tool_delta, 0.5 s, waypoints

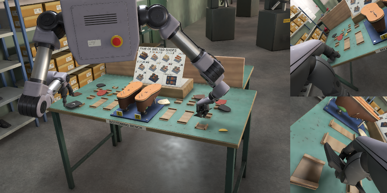R 294 801 1485, -1 100 1, -79 -1 62, 0, tips 10 41 122, 21 52 122, 5 45 63, -12 43 56, -28 40 51. L -489 617 1453, -1 99 16, -13 16 -98, 96, tips 15 10 124, 25 -100 126, 5 -104 126, -11 -40 66, -27 -37 59. Base. Camera 837, -3 40 92, 100 7 0

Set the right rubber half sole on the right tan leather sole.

R500501493500500501500t502510497i500495499m500499500r500500500l500499500 L500500500t500500500i500497499m500500500r500500500l500500500 B500500500
